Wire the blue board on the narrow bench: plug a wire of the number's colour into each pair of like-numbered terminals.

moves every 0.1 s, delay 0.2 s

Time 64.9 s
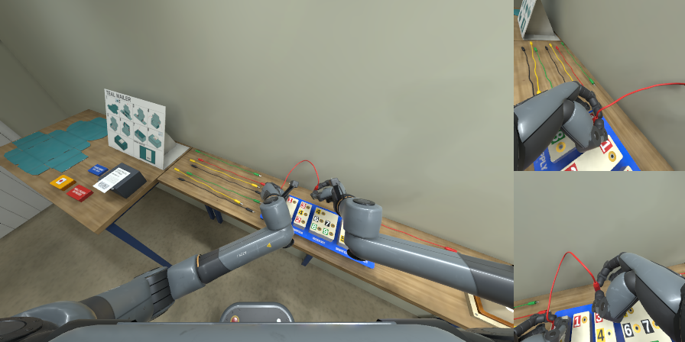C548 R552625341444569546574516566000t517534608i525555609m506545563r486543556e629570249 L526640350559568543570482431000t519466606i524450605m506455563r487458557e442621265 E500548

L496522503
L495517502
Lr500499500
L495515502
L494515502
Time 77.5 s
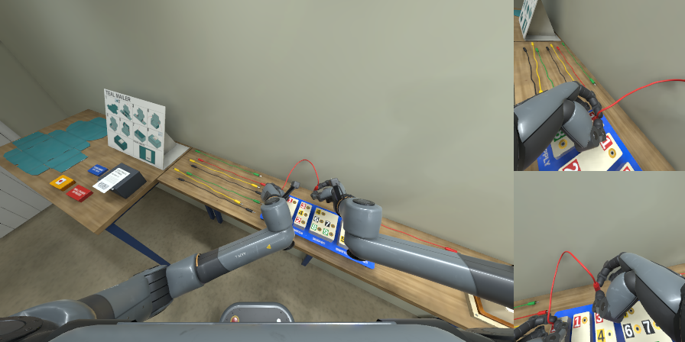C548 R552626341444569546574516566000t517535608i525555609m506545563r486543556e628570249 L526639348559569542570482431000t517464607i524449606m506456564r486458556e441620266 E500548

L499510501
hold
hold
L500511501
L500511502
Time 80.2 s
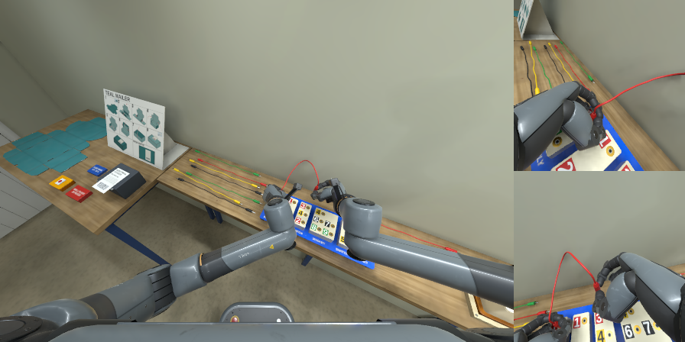C548 R552626341444569546574516566000t517535608i525555609m506545563r486543556e628570249 L528643349558570542570483431000t518461606i524451607m506456564r486458556e442620266 E500548

L496495500t499509501i501487501m500501508r500503508
L496493500t499509501i501487501m500501508r500501509
L498494499t500508501i501491501m500500505
R500500499 Lt500503501i500497501m500499503
Lr500500501
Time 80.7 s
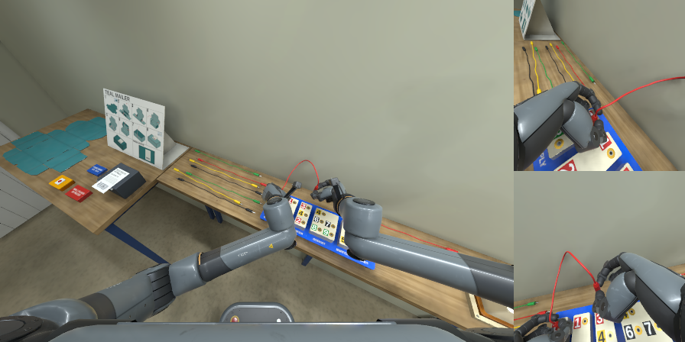C548 R552626341444569546574516566000t517535608i525555609m506545563r486543556e629570248 L527641349558570542571482432003t517468607i525440608m506457572r487460564e442620266 E500548

Lt500499500
hold
Rt505514492i499488493
hold
L501500500
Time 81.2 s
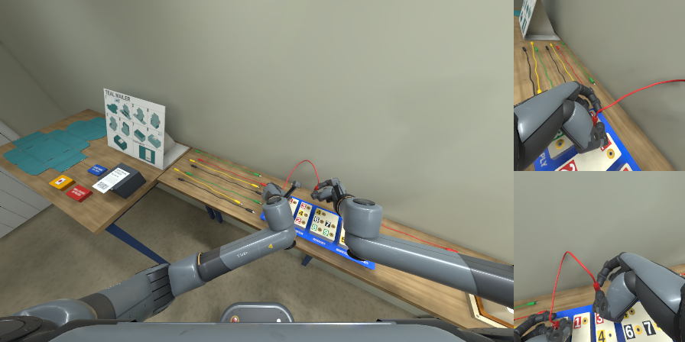C548 R552626341444569546574516566000t517535608i525555609m506545563r486543556e629570248 L527640349558570542571482432007t517471608i525437609m506456575r487460567e442620266 E500548

hold
hold
hold
hold
L496499497
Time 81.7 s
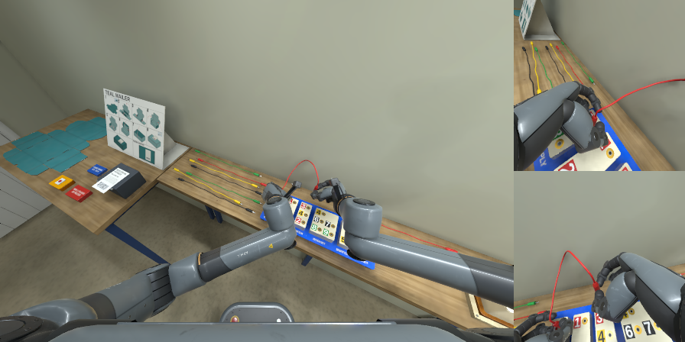C548 R552626341444569546574516566000t518534608i525555609m506545563r486543556e629570248 L527640349558570542571482432007t517471608i525437609m506456575r487460567e442620266 E500548

L491496493
L486491490
L485485489
L486476491e489499498
L489467493e494498503
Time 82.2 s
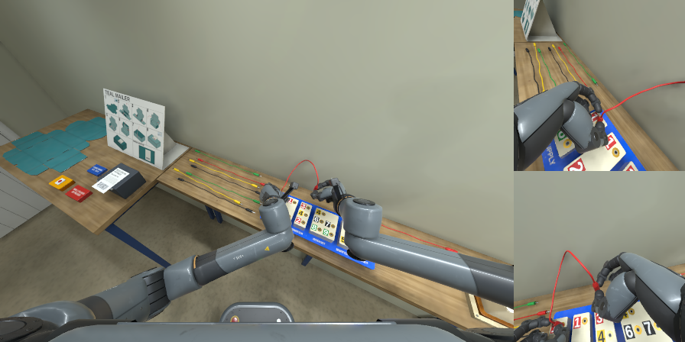C548 R552626341444569546574516566000t518534608i525555609m506545563r486543556e629570248 L524638346558569542571482432007t517471608i525437609m506456575r487460567e439621263 E500548

L492461494e499498506
L492460495e502498507
L489460497e502497507
R499499500 L484461499e500496508
R497495498500504500500 L478466503500499500500
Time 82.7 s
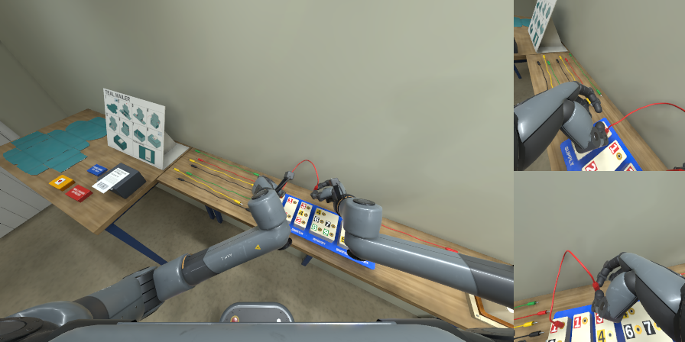C548 R552626341444569546574516566000t518534608i525555609m506545563r486543556e629570248 L518621342558569542571482432007t517471608i525437609m506456575r487460567e436620264 E500548

R494490496500507500500e496515501 L473473507500498501500
R492487495500509500500 L474482509501498501500
R492486494500510500500e491526503 L478490508
R490485494501510499500e483546495 L481494508500499500500
R490485494501510499500t503516491i499486490r500500501e463574483 L481494508500498500500
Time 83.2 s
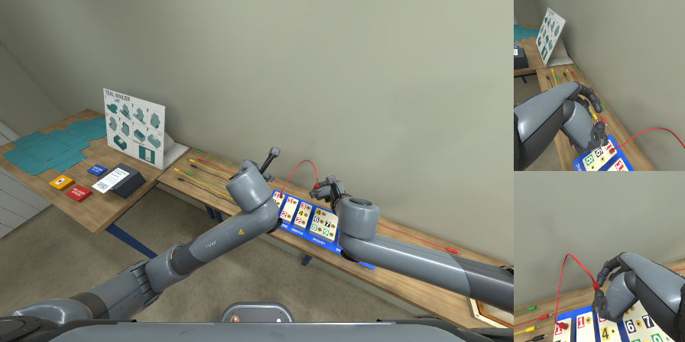C548 R550622339448569550579516559000t518534608i525555609m506545563r486543556e627575249 L506605344557570544572483433007t517471608i525437609m506456575r487460567e434618267 E500548

R491482493500514500500t504519489i499484488e445583483 L478495509
R491479491500517500500t504521487i499482486e443567499 L476495510500498500500
R487477491500519499500t505524485i499479484e446547518 L475495511501498500500
R483479492500521499500t505526482i498477481e440539527 L476495512501498500500
R481486493501522499500e428536519 L478495511500498501500
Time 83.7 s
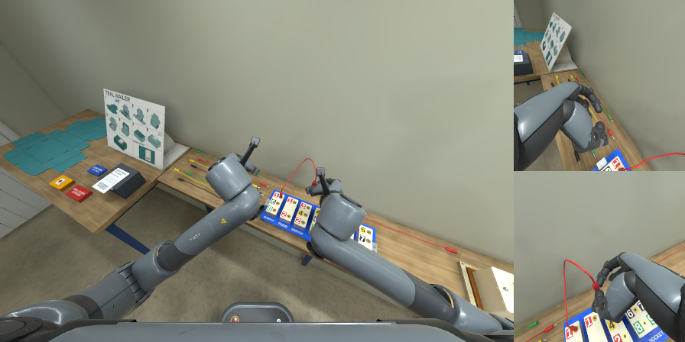C548 R546613336461569561590516540000t518535608i525555609m506545563r486543557e607607245 L495602349556570545574483435007t517471608i525437609m506456575r487460567e428617267 E500548

R482507497501519499500e434529501 L482496508
R485530503500515499500t506526482e451519485 L487497505501499500500
R492545509500508500500e466512471 L494499502
R497550511t506522485i499480484r500500499e476507465
R499548509t505518489i499483488m500500499e490503474
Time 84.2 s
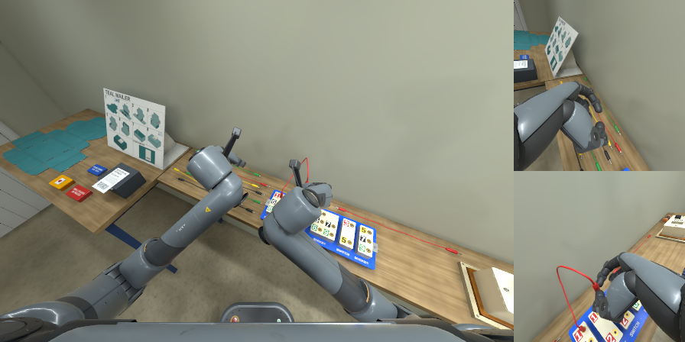C548 R540613334486570570599514506000t517535608i525555609m506545563r486543557e576623248 L485600353554570547576484437007t517471608i525437609m506456575r487460567e424616265 E500548

R499541507t505519488i499482487
R499531506t505522486i499480485 L500500500
R500521504t505524484i498478483m500500501
R500510501t505520487i499482486
Rt504516491i499485490m500500499r500501499
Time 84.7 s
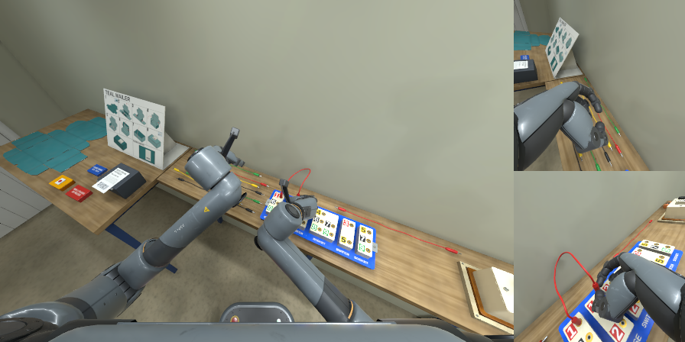C548 R538635339487570571599515504000t518535608i525555609m506545562r486543556e570625237 L484600353554569547576484437007t517471608i525437609m506456575r487460567e423616265 E500548

Rt503513493i499488492m500500499
R500500500
Rm500500501r500500501
R501502500
R502503500
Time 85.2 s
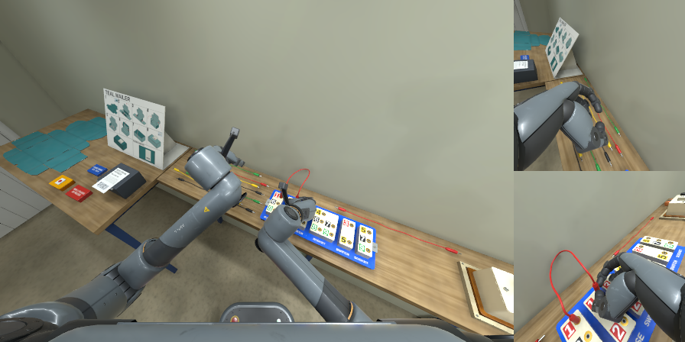C548 R538638339487570571599515504000t518535608i525555609m506545562r486544555e571625236 L484600353554569548576484437007t517471608i525437609m506456575r487460567e424616265 E500548

R502504500
R501504500
R501504500
R500503500
R500502500
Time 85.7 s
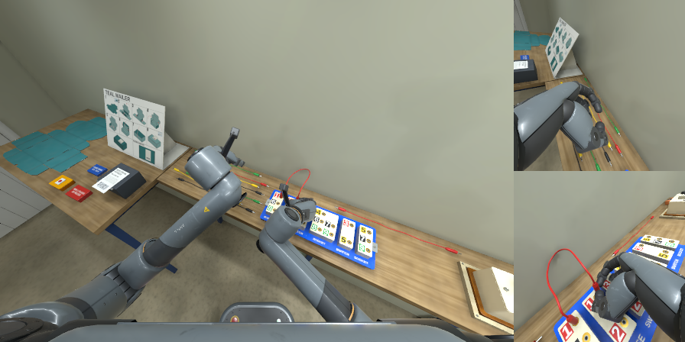C548 R539640339487570571599515504000t518535608i525555609m506545563r486544556e571625236 L484600353554569547576484437007t517471608i525437609m506456575r487460567e424616265 E500548

hold
R500501500
R500502500
hold
R500501500
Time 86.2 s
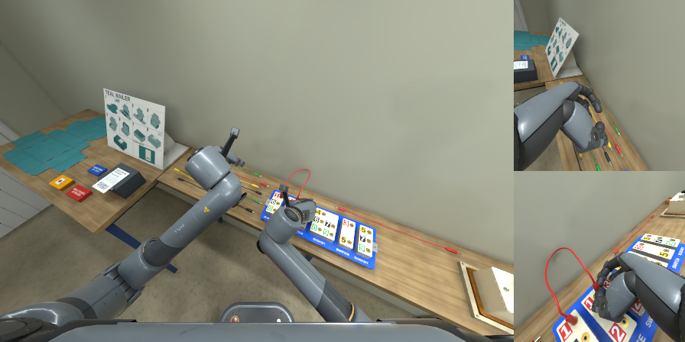C548 R539641339487570571599515504000t518535608i525555609m506545563r486544556e571625235 L484600353554569547576484437007t517471608i525437609m506456575r487460567e424616265 E500548

R500501500
R500502500
hold
R500502500
hold
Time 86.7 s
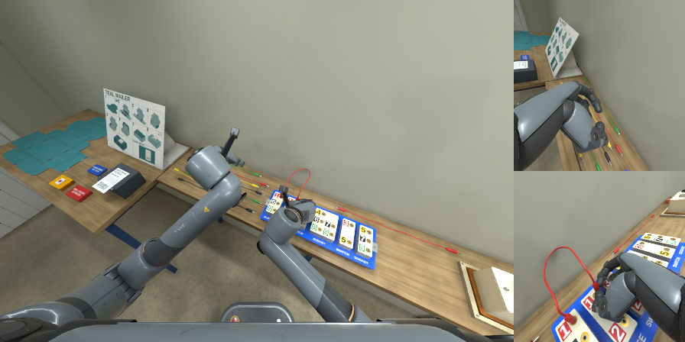C548 R539642339487570571599515504000t518535608i525555609m506545563r486544556e571625235 L484600353554569547576484437007t517471608i525437609m506456575r487460567e424616265 E500548

R500502499
R500503500t503516491i499486490r500499500
R500500500t504519489i499482487
Rt504521488i499481486
hold
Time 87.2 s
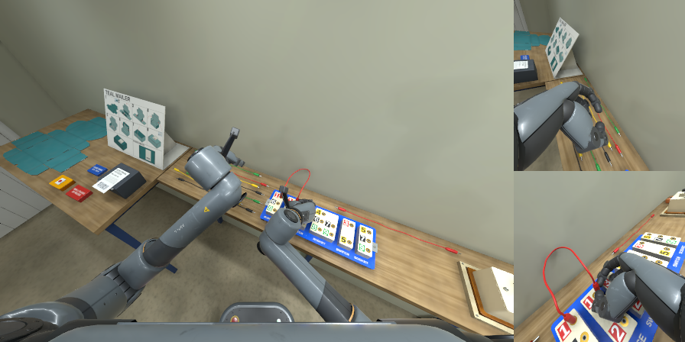C548 R539642339487569571599515504000t518535608i525555609m506545563r486543556e571625235 L484600353554569548576484437007t517471608i525437609m506456575r487460567e424616265 E500548

hold
hold
hold
R500498501497500499500t504519489i499483487
R499497503495500499500t503515492i499486491m500500499r500501499
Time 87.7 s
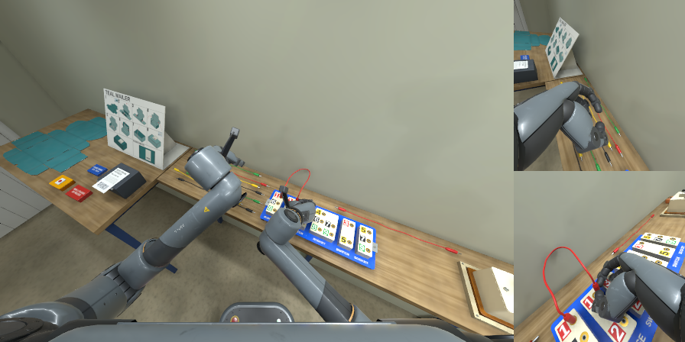C548 R539642339487570571599515504000t518535608i525555609m506545563r486543556e571625235 L484600353554569548576484437007t517471608i525437609m506456575r487460567e424616265 E500548

R499497505t502513493i499488492
R499500506m500499500
R499501504499500500500m500500501r500500501
R500501501
R500501500
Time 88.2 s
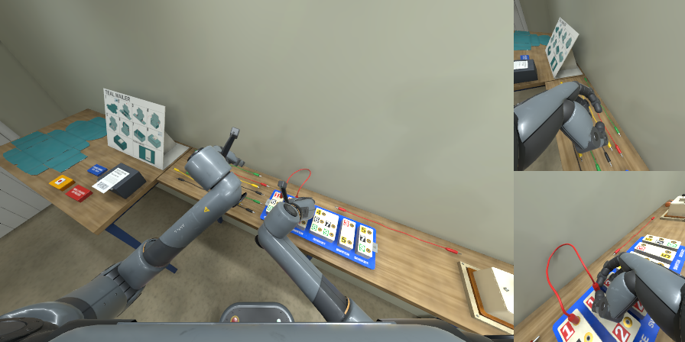C548 R538641341487573567599514504000t517535608i525555609m506545562r486544555e569625238 L484600353554569547576484437007t517471608i525437609m506456575r487460567e424616265 E500548

R500502500
R500502500
hold
hold
hold
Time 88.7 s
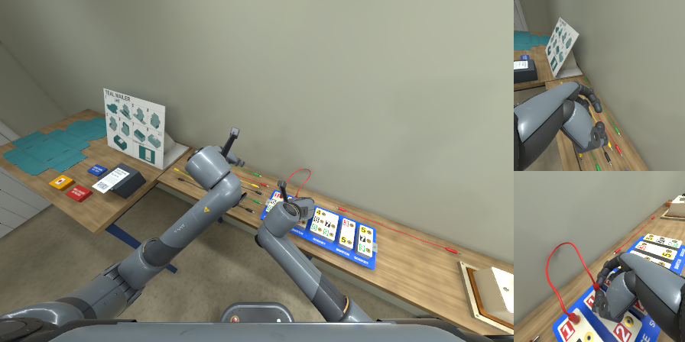C548 R538642341487573567599514503000t517535608i525555609m506545563r486544556e569626238 L484600353554569547576484437007t517471608i525437609m506456575r487460567e424616265 E500548

R500501500
R500502500
R500503500
R500503500t504514492i499487491r500499500
R500504500t504517491i499485489
R500505500t504519489i499482487
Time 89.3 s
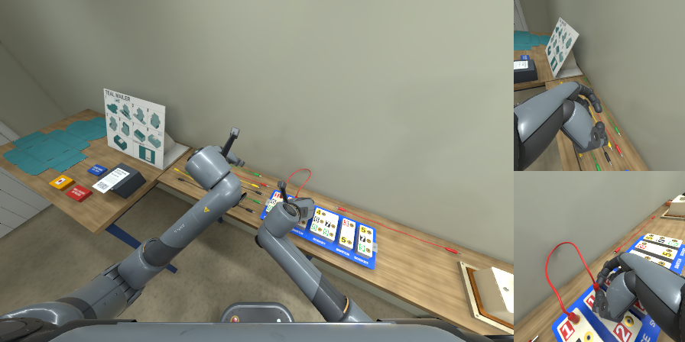C548 R538643341487573567599514503000t517535608i525555609m506545563r486544556e569626238 L484600353554569548576484437007t517471608i525437609m506456575r487460567e424616265 E500548

R500506500t504522486i498481485
R500507500t505524484i498479483
R501506500t505526482i498477481
R501507500
R501507500500500500500t506526482
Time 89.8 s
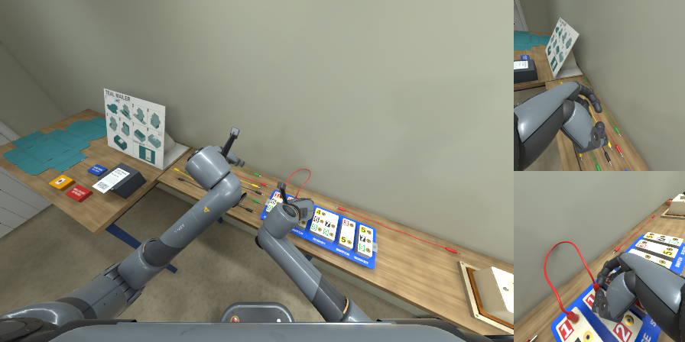C548 R538644341487573567599514503000t517535608i525555609m506545563r486543556e569626238 L484600353554569548576484437007t517471608i525437609m506456575r487460567e424616265 E500548

hold
hold
R500504500t503514492i499487491
R500502500t499500500i500499500
R501500500t500499500i500501500
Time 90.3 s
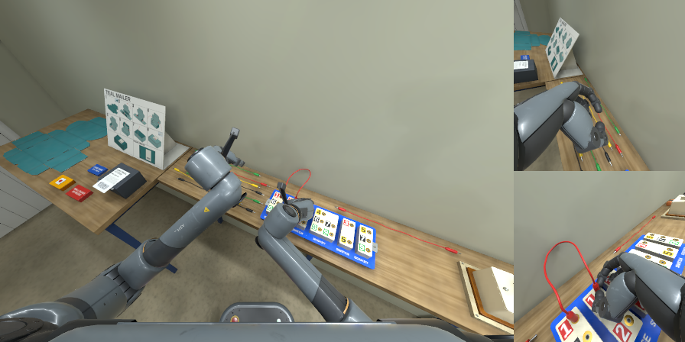C548 R538644341488573567599513504000t517535608i525555609m506545563r486542556e569626238 L484600353554569548576484437007t517471608i525437609m506456575r487460567e424616266 E500548

R500496500t500498500i500502500
R500489500t500497500i500503500
R500483500t500497500i500503500
R500487502i500505500m500499504r500499504e501500506
R501495503t500499499m500498507r500499505
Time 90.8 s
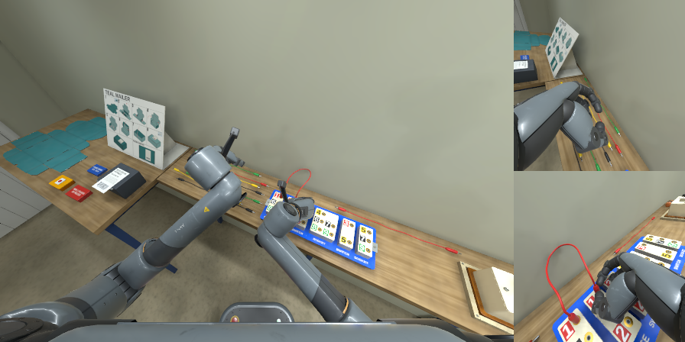C548 R538641341487573567599514504003t517532608i525557609m506545563r486543556e568626238 L484600353554569547576484437007t517471608i525437609m506456575r487460567e424616265 E500548

R501499502m500498507r500499505
Rm500500506r500499505
Rt501504500i500497500m500501505r500499506
Rt500506500i499495500
R500501500t500505500i499495500m500500502
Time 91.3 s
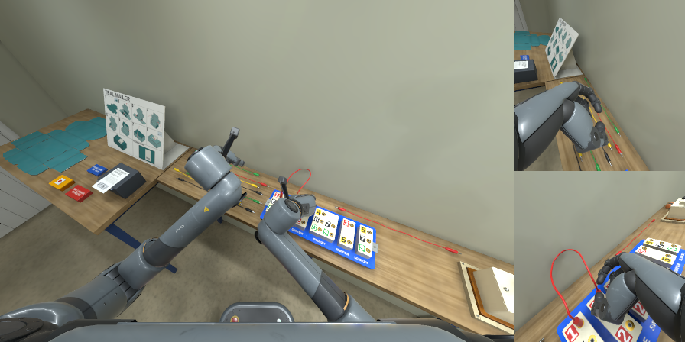C548 R538638342487573567599514504005t517531607i525562609m506543572r487541563e569626239 L484600353554569547576484437007t517471608i525437609m506456575r487460567e424616265 E500548

Rt500503500i500495500
Rt500497500i499495500
R500500500t500498500i500499500
Rt501504497i500497497m500500499r500500499
Rt501510496i499492495m500500497r500500497
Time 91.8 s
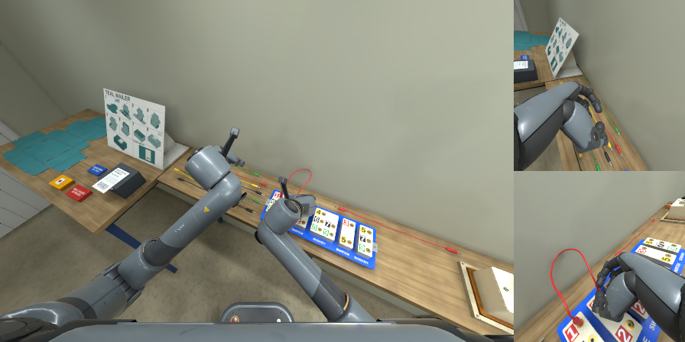C548 R538638342487573567599514504000t517534608i525555610m506544575r487540567e569626240 L484600353554569548576484437007t517471608i525437609m506456575r487460567e424616265 E500548

Rt501512495i499490494
Rt502512495m500500497r500500497
R500502500t502509496i500493496m500500497r500500497
R501503501t501504499i500497499m500500497r500500497
R501504501t501502500i500499500m500500497r500500497
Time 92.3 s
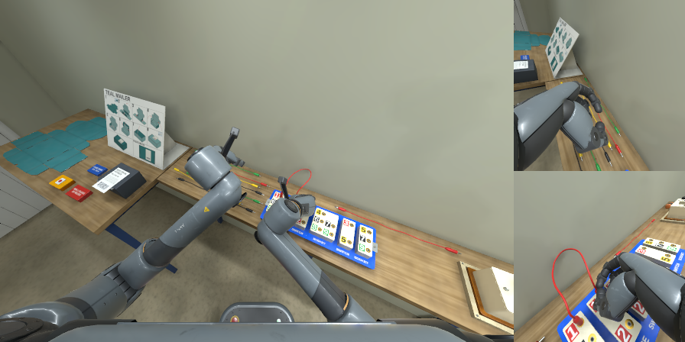C548 R538638342487573567599514504000t517538606i524551607m506544571r487540563e569626240 L484599353554569548576484437007t517471608i525437609m506456575r487460567e424616266 E500548

R501506501r500501499
R501508502m500501500
R501510502m500500501r500500501
R501510503
hold
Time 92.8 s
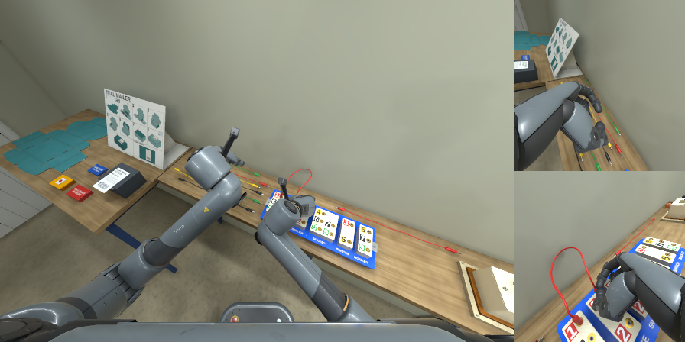C548 R538639342487572568599514504000t518537606i524550606m506544568r487541561e569626240 L484599354554569548576484437007t517471608i525437609m506456575r487460567e424616266 E500548

hold
hold
R502507504
hold
hold
R501502505m500500501r500500501
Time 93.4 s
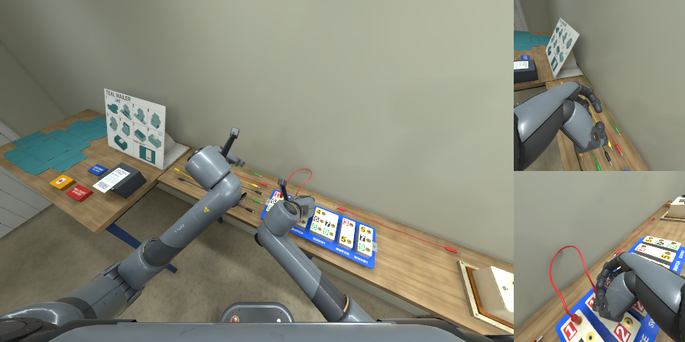C548 R538640342487572568599514504000t517537607i524549605m506544569r487541561e569626239 L484599354554569548576484437007t517471608i525437609m506456575r487460567e424616266 E500548

R501499505t501502500i500503503m500500502r500500502
R501497505t501498500i501508503m500500504r500500504
R501496505t501495501i501512504m500500505r500500504
R500497505t501495501i501512503r500500503
R499498504t500496500
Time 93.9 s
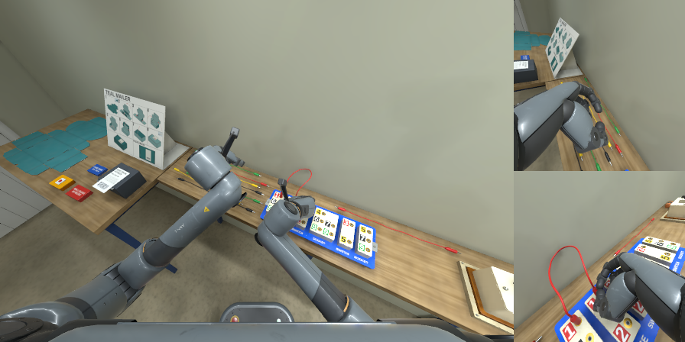C548 R538639341487573567599514504000t516536607i524551606m506544571r487541563e569626239 L484599354554569548576484437007t517471608i525437609m506456575r487460567e424616266 E500548

Rt500498500i500502500
R500499500
Rt500504500i500497500
Rt500506500i499495500
Ri500495500
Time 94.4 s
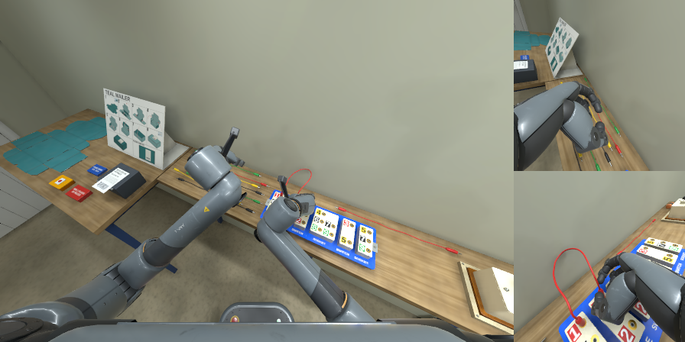C548 R538638343487573567599514504006t517531607i525562609m506544575r487541566e568626240 L484599353554569548576484437007t517471608i525437609m506456575r487460567e424616265 E500548

Rt500503500i499495500
Rt500497500i499495500
Ri499495500
Ri499495500
Ri499495499
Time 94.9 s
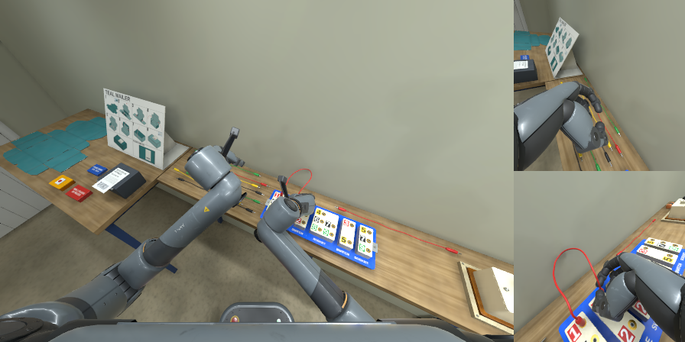C548 R538638343487573567599514504000t517535608i525555609m506544575r487541566e568626240 L484600353554569547576484437007t517471608i525437609m506456575r487460567e424616265 E500548

Ri499495499
Rt501505499i500498498
Rt501509498i500496497m500500497r500500497
hold
Rt501508497i500495497m500500497r500500497
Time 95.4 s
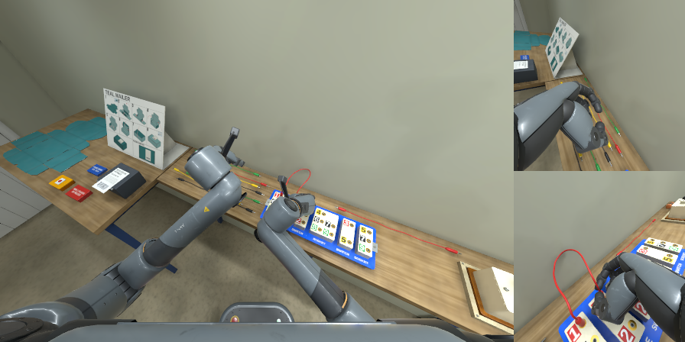C548 R538638343487573567599514504000t517532608i524549609m506544575r487541566e568626240 L484600353554569547576484437007t517471608i525437609m506456575r487460567e424616265 E500548

R501501500t501508496i499494496m500500497r500500497
R501502500t501509496i499493496m500500497
Rt502510496i500492495m500500497r500500497
R501504500t502511495i499491494m500500497r500500497
R501505500t502513494i499490493m500500497
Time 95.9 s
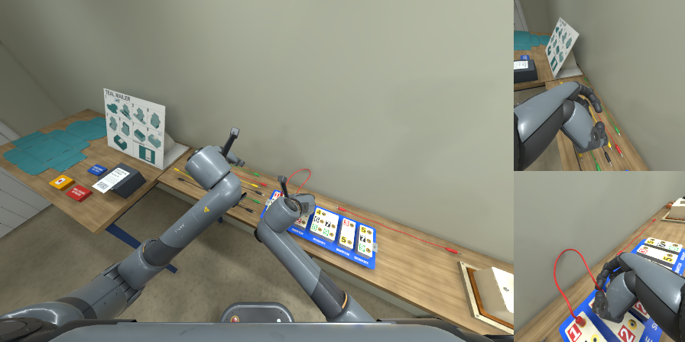C548 R538638343487573567599514504000t517534608i524550609m506544569r487541561e568626240 L484600353554569548576484437007t517471608i525437609m506456575r487460567e424616265 E500548

R501507500m500500497r500501498
R501509500m500500497r500501498
R502510501
hold
Rm500501499r500501499
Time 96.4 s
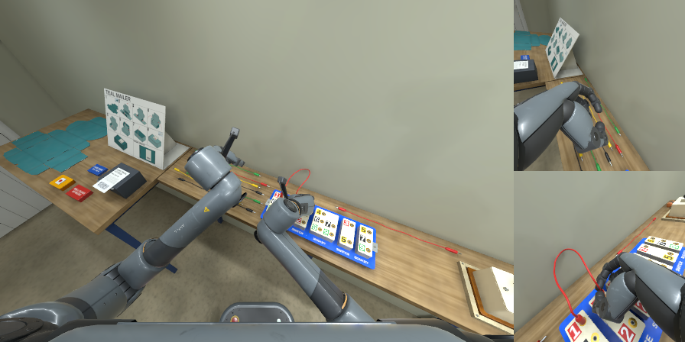C548 R538639343487572568599514504000t517534608i524548607m506544565r487542557e568626240 L484599354554569548576484437007t517471608i525437609m506456575r487460567e424616266 E500548

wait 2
R502509500
R501510501
R501511501
R501512501
hold
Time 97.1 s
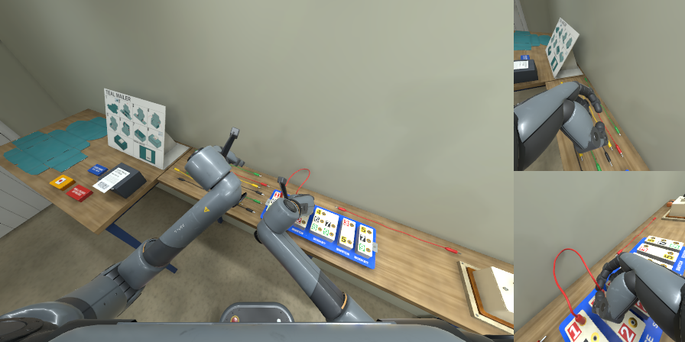C548 R538639343487572568599514504000t517534608i524548606m506545563r486543556e568626240 L484599354554569548576484437007t517471608i525437609m506456575r487460567e424616266 E500548

hold
R501512501
R500513501
R500514501
R500515501
hold
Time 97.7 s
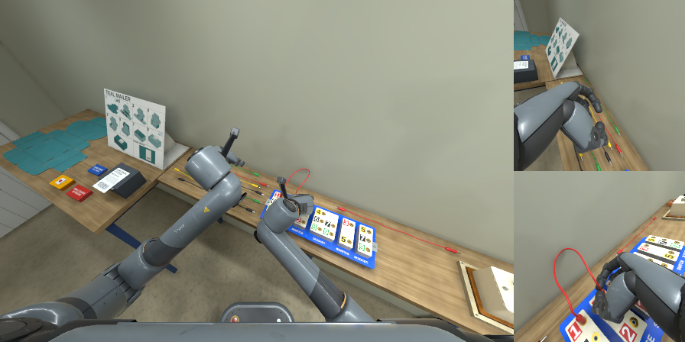C548 R538640344487572568599514504000t517534607i524548606m506545563r486543556e568626241 L484599354554569548576484437007t517471608i525437609m506456575r487460567e424616266 E500548

hold
R501515501
R501516502
R501517502
R500518502
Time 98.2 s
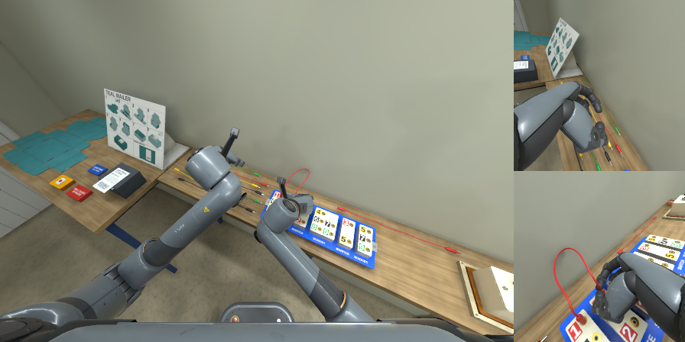C548 R538640344487572568599514504000t517534607i524547605m506545563r486543556e568626241 L484599354554569548576484437007t517471608i525437609m506456575r487460567e424616266 E500548

hold
hold
hold
R501518501
hold
R501516501
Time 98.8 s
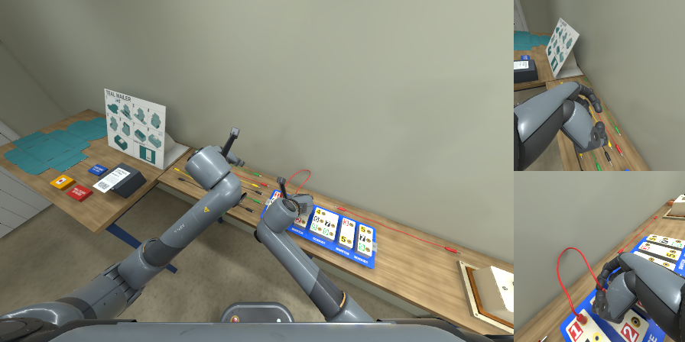C548 R538640345487572568599514504000t517534606i524548605m506545563r486543556e568626241 L484599354554569548576484437007t517471608i525437609m506456575r487460567e424616266 E500548

R502507498e505498500
Rt501510496i499492494
hold
hold
hold
